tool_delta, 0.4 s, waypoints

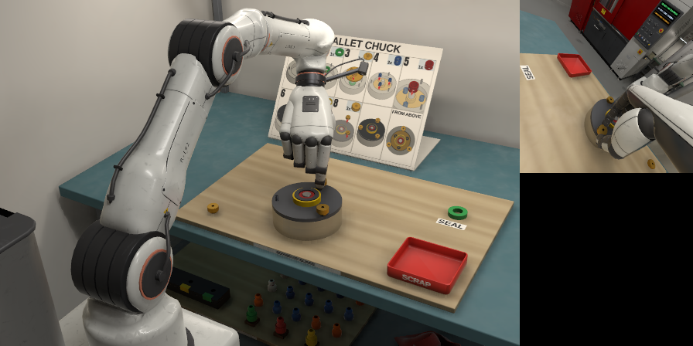R 91 687 1201, 0 100 0, -12 0 -99, 8, tips 21 46 176, 22 87 177, 9 63 90, -14 59 80, -31 59 73. Base. Camera 776, -3 49 87, 100 6 0

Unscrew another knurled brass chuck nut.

R500502499499501435492t501506498i501493498m500501499r499502499l501500500 B500500500
